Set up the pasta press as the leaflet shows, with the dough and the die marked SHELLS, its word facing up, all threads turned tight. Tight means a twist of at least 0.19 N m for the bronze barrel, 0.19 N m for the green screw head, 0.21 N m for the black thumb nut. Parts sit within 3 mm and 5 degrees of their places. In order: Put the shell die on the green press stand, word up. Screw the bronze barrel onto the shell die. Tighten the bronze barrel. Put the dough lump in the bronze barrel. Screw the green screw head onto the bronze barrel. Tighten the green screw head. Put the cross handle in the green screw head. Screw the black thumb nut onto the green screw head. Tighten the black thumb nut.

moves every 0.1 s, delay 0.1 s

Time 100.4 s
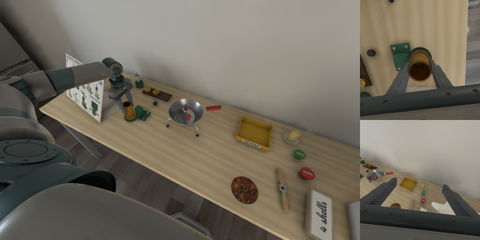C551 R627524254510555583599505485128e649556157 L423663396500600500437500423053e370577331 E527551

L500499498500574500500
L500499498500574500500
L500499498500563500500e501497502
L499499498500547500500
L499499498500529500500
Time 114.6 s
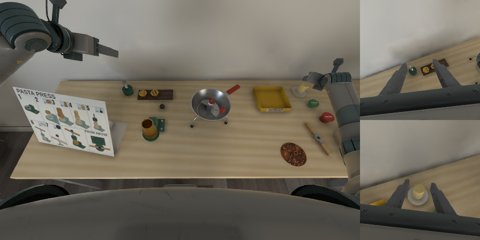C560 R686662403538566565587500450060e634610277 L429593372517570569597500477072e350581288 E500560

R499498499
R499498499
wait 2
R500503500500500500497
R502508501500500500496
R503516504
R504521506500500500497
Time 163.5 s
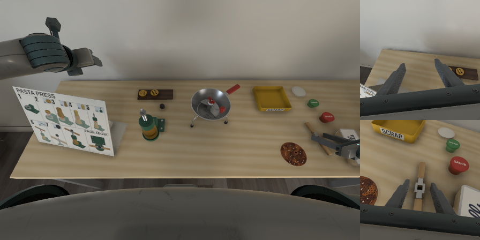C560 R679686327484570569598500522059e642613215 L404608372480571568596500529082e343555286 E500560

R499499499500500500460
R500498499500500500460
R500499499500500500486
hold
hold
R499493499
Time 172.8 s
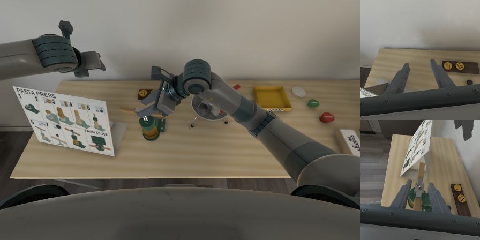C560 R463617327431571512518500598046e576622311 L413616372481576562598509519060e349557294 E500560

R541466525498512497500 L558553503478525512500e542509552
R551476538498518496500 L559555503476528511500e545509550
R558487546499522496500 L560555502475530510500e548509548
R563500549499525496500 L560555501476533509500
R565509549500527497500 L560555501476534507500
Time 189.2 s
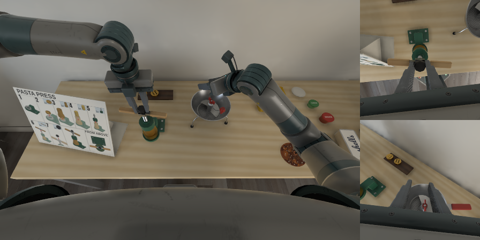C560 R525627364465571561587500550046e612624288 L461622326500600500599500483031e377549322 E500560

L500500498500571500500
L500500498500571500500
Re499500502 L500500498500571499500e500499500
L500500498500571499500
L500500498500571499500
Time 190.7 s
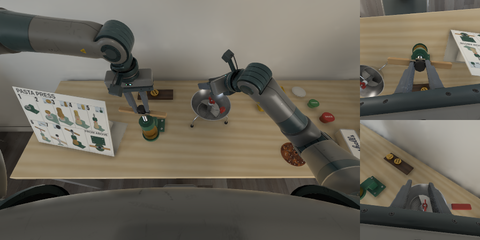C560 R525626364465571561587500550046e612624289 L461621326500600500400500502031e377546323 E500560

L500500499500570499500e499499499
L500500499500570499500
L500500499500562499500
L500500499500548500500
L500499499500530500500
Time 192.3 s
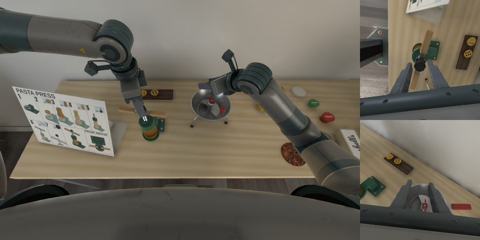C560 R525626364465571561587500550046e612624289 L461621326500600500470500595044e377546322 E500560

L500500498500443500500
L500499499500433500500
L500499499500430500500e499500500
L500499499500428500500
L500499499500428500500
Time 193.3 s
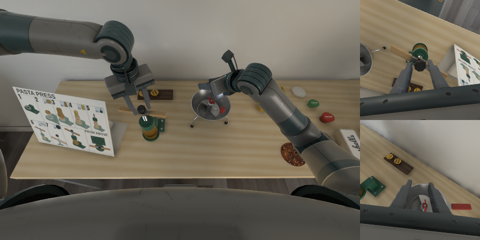C560 R525627364465571561587500550046e612624289 L461621326500600500424500435044e377547322 E500560

L500499498500428500500
L500499498500428500500e499501500
L500499499500428500500
L500499499500428500500
L500499499500428500500e499503500
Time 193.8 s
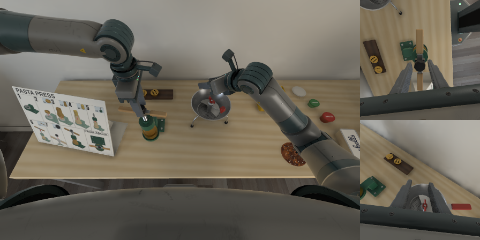C560 R525626364465571561587500550046e611624289 L461621326499600500519500402044e377547323 E500560

L500500499500428500500
L500499499500428500500e500501500
L500500499500428500500
Re500499500 L500499499500428500500e499500500
L500500499500428500500
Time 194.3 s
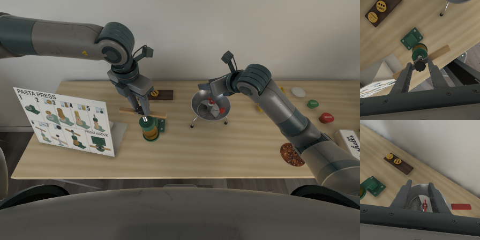C560 R525628364465571561587500550046e612624288 L461622326500600499595500468044e377550322 E500560

L500499499500428500500
Re500500502 L500499498500428500500e500501500
L500499498500428500500
L500499499500432500500
L500499499500440500500
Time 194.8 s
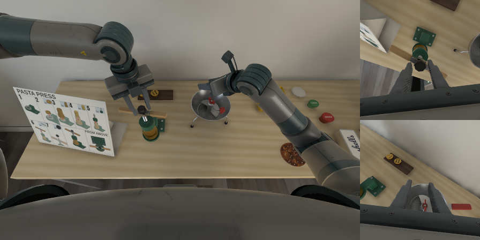C560 R525627364465571561587500550046e612624288 L461622326500600500576500566044e376550322 E500560

L500499499500453500500e501501501
L500499499500469500500
L501499499500483500473
L501499499500492500500
hold
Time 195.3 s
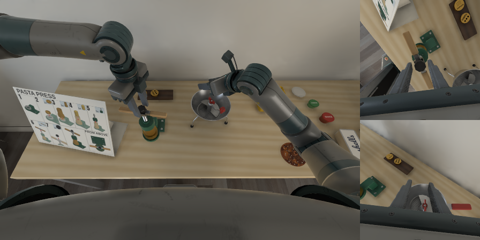C560 R525627364465571561587500550046e612624288 L461622326500600500539500592031e376550322 E500560

hold
L500500498500507500500
L500500498500520500500
L500500498500537500500
L500500498500553500500e501497500
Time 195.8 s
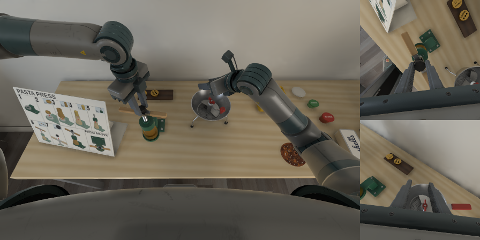C560 R525627364465571561587500550046e612624288 L461622326500600500550500587030e376550322 E500560

L500500498500563500500
L500500498500568500500
L500500498500570500500
L500500499500571500500e501500501
L500500499501571500500
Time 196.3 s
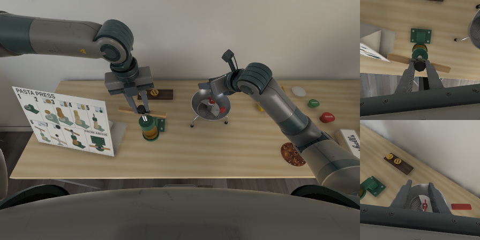C560 R525626364465571561587500550046e612624289 L461621326500600499600500502030e377549322 E500560

L500500498501571500500
L500500499501571500500e499497500
L500500499500571500500
L500500499500571500500
L500500498500570500500
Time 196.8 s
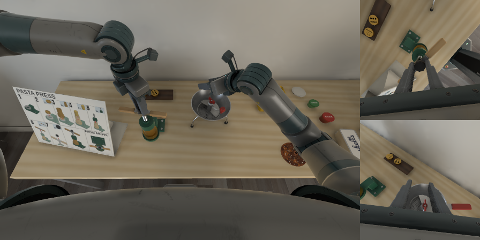C560 R525627364465571561587500550046e612624289 L461621326500600500552500415030e377548323 E500560

L500500499500570500500e499500500
L500500499500571500500
L500500499500571500500e499497500
L500500499500571500500
L500500499500571500500
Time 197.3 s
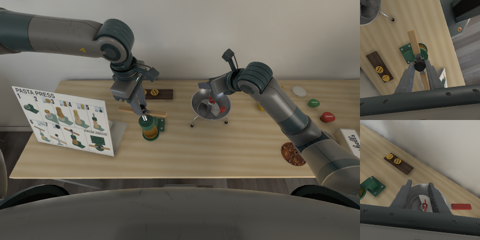C560 R525626364465571561587500550046e612623289 L461621326499600500454500411030e377546323 E500560

L500500499500571499500e498499499
L500500499500571499500
L500500498500571499500
L500500498501571499500e500499499
L500500499501571499500
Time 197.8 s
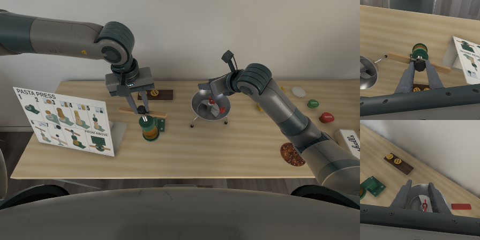C560 R525627364465571561587500550046e612624288 L461622326500600500400500494030e377547323 E500560

L500500499500571499500
L500500498500570499500
L500500498500570499500e499499499
L500500498500566499500
L500500498500554500500
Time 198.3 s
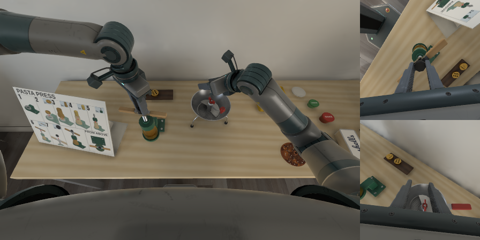C560 R525627364465571561587500550046e612624288 L461622326500600500443500582030e377546322 E500560

L500500498500538500500
L500500499500521500500
hold
hold
hold
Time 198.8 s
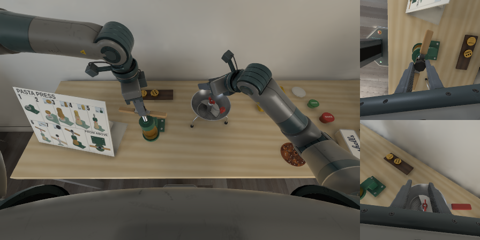C560 R525627364465571561587500550046e612624289 L461622326500600500474500596030e377546322 E500560

hold
L500500498500500500514
hold
hold
hold
L500499499500492500500
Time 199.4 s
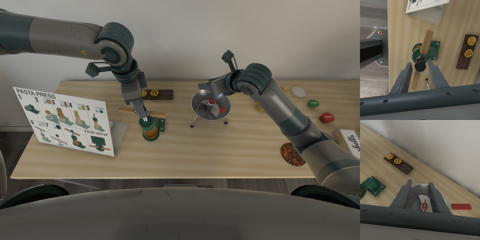C560 R525627364465571561587500550046e612624288 L461622326500600500474500597044e377547322 E500560

L500499499500472500500
L500499499500450500500e500501500
L500499499500436500500
L500499499500430500500e499499500
L500499499500428500500
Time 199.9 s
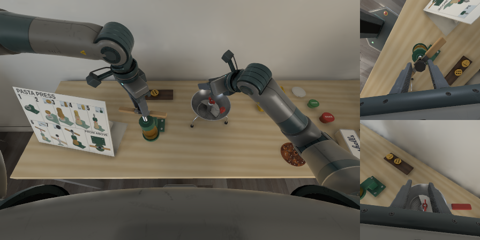C560 R525627364465571561587500550046e612624288 L461622326500600500420500560044e377547322 E500560

L500499499500428500500
L500499499500428500500e499502500
L500499499500428500500
L500499499500428500500
L500499499500428500500e499501500
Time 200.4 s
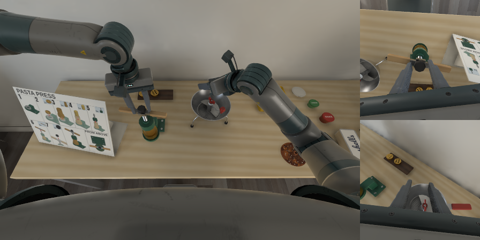C560 R525627364465571561587500550046e612624289 L461622326500600500408500460044e377547322 E500560

L500500499500434500500
L500500499500443500500
L500499499500458500500
L500499498500473500472
L500499498500486500500
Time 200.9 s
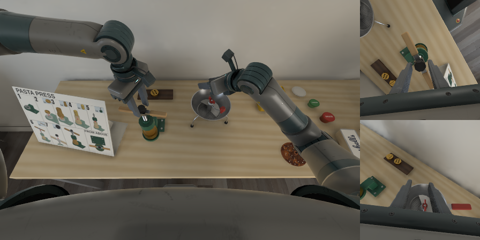C560 R525626364465571561587500550046e612623289 L461621326499600500462500408037e377547323 E500560

hold
hold
hold
L500499499500509500500
L500499499500523500500e499498500
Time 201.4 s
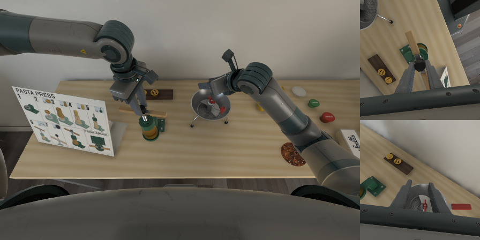C560 R525626364465571561587500550046e612623289 L461621326499600500464500407030e377547322 E500560

L500499499500540500500
L500499498500554500500
L500499498500563500500e500498500
L500499498500567500500
L500499498500568500500
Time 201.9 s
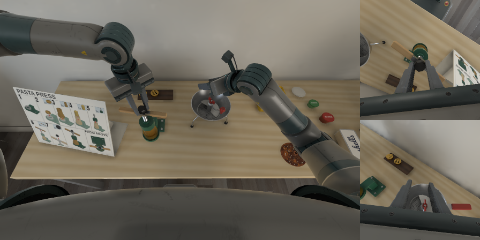C560 R525627364465571561587500550046e612624288 L461622326500600500410500456030e377547322 E500560

L500499498500569500500e500498500
L500499498500569500500
L500500498500569500500
L500500498500569500500
L500500498500568500500e500498500
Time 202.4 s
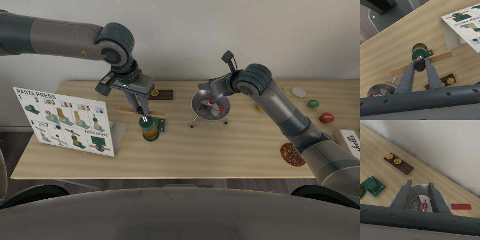C560 R525627364465571561587500550046e612624288 L461622326500600500410500544030e377547322 E500560

L500499498500558500500
L500499498500544500500
L500499498500528500500
hold
hold
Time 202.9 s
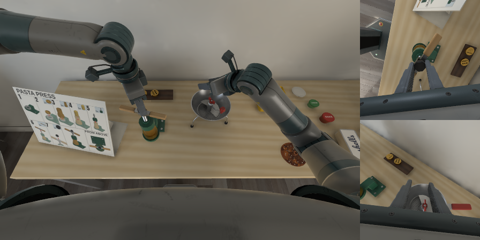C560 R525627364465571561587500550046e612624288 L461622326500600500458500591030e377546322 E500560

hold
hold
L500499499500502500518
hold
hold
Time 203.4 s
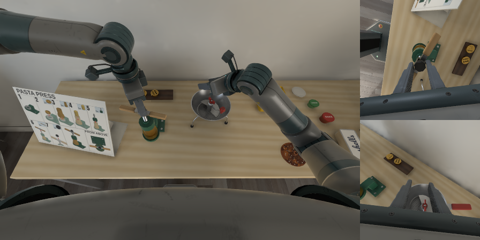C560 R525627364465571561587500550046e612624288 L461622326500600500460500592048e377546322 E500560

hold
hold
hold
L500494499
L500485498500498500500
L500468499502489500500
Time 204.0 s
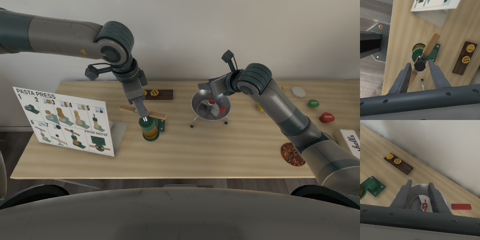C560 R525627364465571561587500550046e612624288 L461620326500600500460500592048e377545322 E500560

L500452501504478500500e502467497
L501441503506463500500e503456496
L501436505508452500500e505450495
L501438508509445499500e506451494
L500442511510442497500e509456493
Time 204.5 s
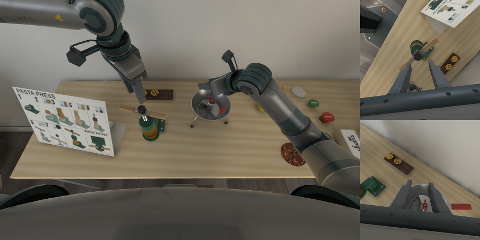C560 R525627364465571561587500550046e612624289 L461597328498600509419493559048e378528320 E500560

L498448515511442495500e505459490
L495453518512442494500
L490459523513442492500
L485466525513442491500
L478475528513442489500e488486485
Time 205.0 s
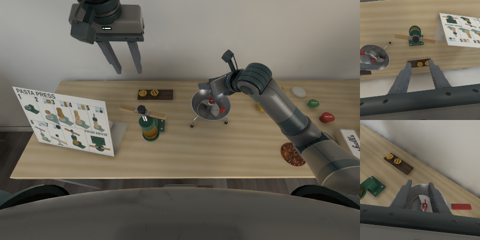C560 R525627364465571561587500550046e612624289 L459578337493597523403499477048e378513316 E500560

L473484529514443487500e482492483
L468492529515444485500e479499482
L466497528516444484500
L464502527516445483500
L463505525516446481500
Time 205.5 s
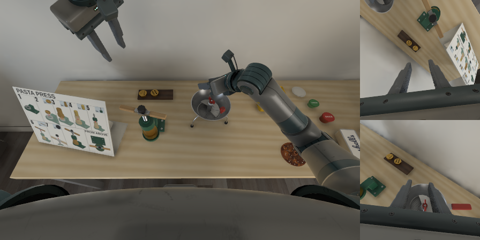C560 R525627364465571561587500550046e612624289 L446574350489593536453527416048e370512309 E500560

L462509524517446479500
L462511522517447478500e474521483
L462513521518448477500e474523483
L461515520518449475500e475526482
L461518519518449474500e474530482
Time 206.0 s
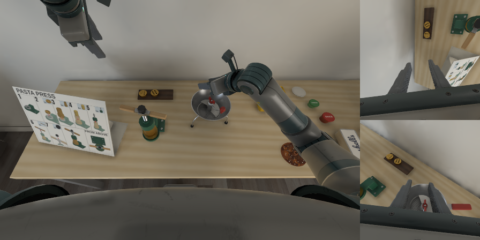C560 R525626364465571561587500550046e612624289 L430580360485586549535550421048e359521301 E500560

L460521519519450472500e474534480
L460525518519451471500e475537479
L460529517520453470500e476539477
L462534516520454469500e479540478
L466539514520457469500e480541478
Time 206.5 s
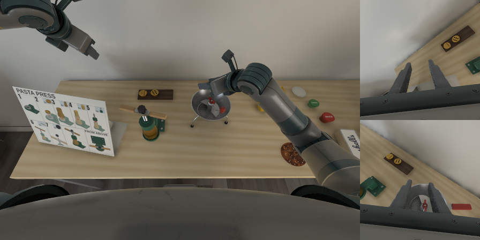C560 R525626364465571561587500550046e612624289 L413591368482578560592535481048e348537292 E500560

L473541510518463472500e485536482
L481539506515470476500
L490531503511478482500
L496522501507486488500
L499512500504492494500
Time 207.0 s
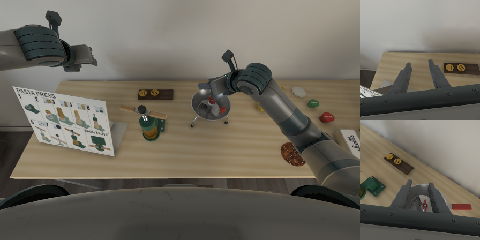C560 R525627364465571561587500550046e612624289 L405606372480572567597504525048e344548287 E500560

hold
hold
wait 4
L502499499
hold
hold
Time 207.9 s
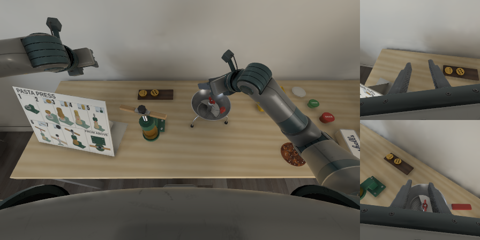C560 R525627364465571561587500550046e612624289 L405608372479571567596500529048e344550287 E500560

hold
hold
hold
hold
hold
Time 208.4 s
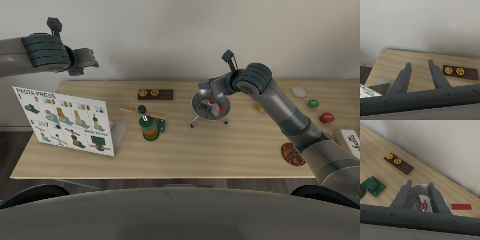C560 R525627364465571561587500550046e612624289 L405608372479571567596500529048e344550287 E500560

hold
hold
hold
hold
hold
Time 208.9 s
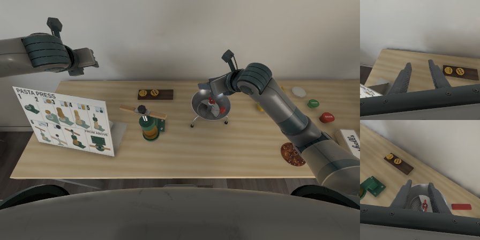C560 R525627364465571561587500550046e612624289 L405608372479571567596500529048e344550287 E500560

done
